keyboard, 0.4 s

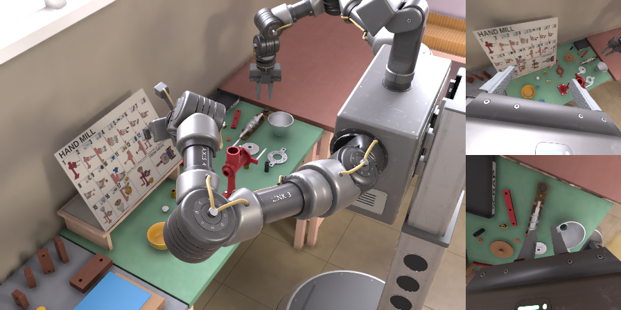R 115 1084 1588, 0 100 0, 100 0 1, 29. L -155 791 1011, -32 66 68, 91 0 42, 110. Base. Camera 1908, 0 65 76, 100 0 0

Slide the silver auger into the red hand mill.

R> a6 f16 w14 e17
